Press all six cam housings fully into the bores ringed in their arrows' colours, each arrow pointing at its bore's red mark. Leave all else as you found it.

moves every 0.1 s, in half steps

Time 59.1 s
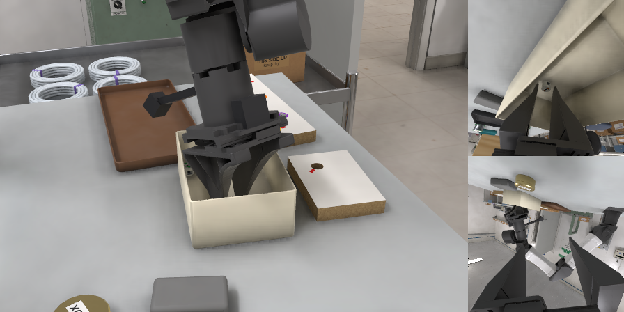C529 R445561316535528589410535524075 L500589378516595473585501552015

hold
hold
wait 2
L504468498500500498500
L506430494498500496500
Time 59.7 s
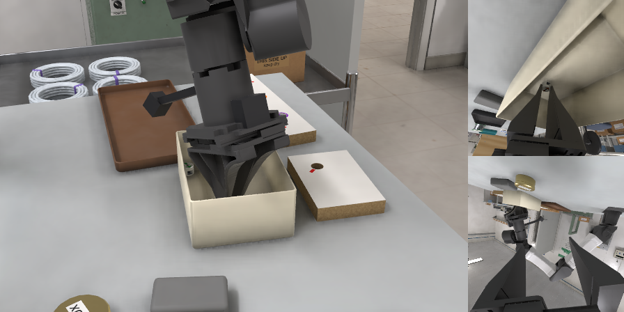C529 R445561316535528589410535524075 L500588378516595473585501552014

L506402496
L506392504500496494500
L508406532502478494500
L507432564506458496500
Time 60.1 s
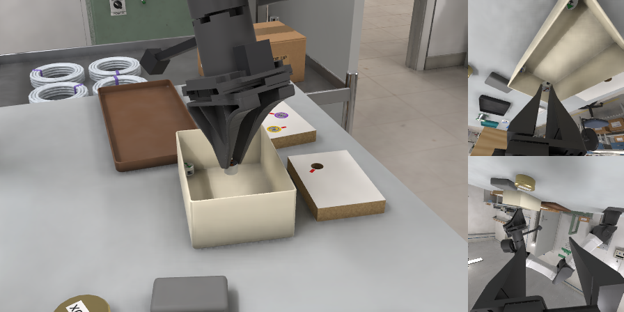C529 R445561316535528589410535524075 L501574379517595475583500555014

L509464594508440498500
L513486608510428498500
L513492614510424496500
L513492616508422492500
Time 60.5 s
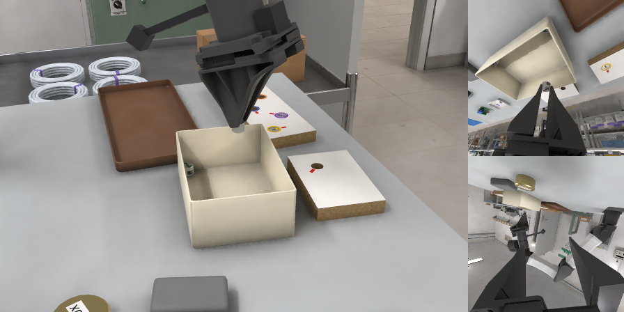C529 R445561316535528589410535524075 L503571397525596489553496585014

L511496618506420488500
L509502618504420486500
L507516614502424488500
L507526608502426490500
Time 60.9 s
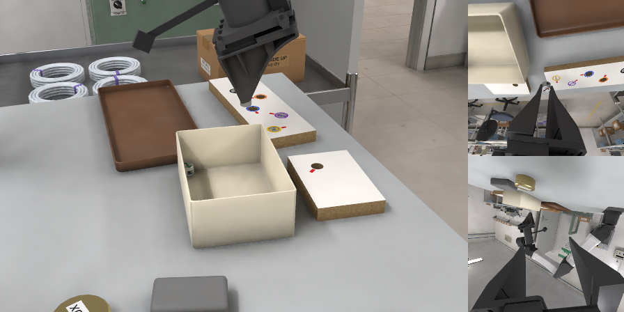C529 R445561316535528589410535524075 L505574419531595507505492600014

L511528602500430490500
L513532598500432488500
L511536596500436488500
L509536594500440486500
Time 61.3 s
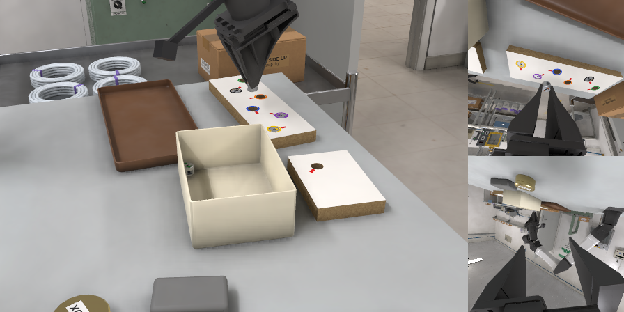C529 R445561316535528589410535524075 L507576437534592521461493592014

L507536586498444486500
L507536576498450486500
L511542558498464490500
L514546538500478494500
